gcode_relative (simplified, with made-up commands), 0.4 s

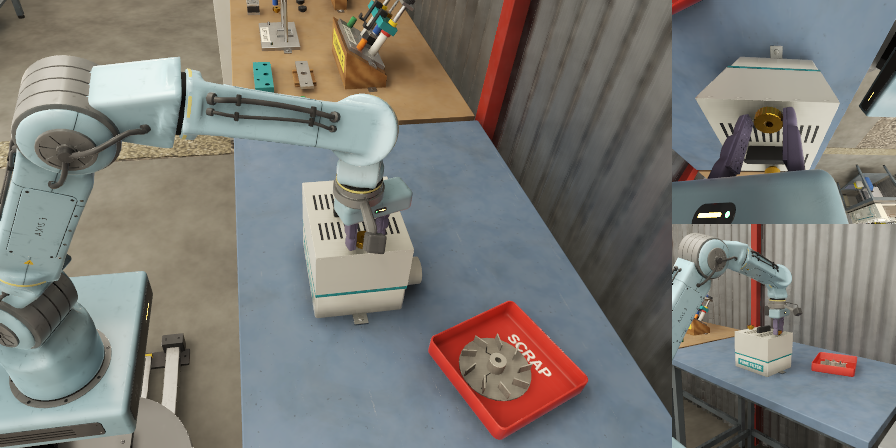R 565 -36 166, 0 0 -100, -96 -27 0, 37. Base. Camera 437 -581 715, 13 72 -68, 99 -15 3

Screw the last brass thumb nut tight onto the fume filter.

G91 G1 X-0.2 Y-0.7 Z-0.3 A-0.1 B0.1 C1.6 S0.3
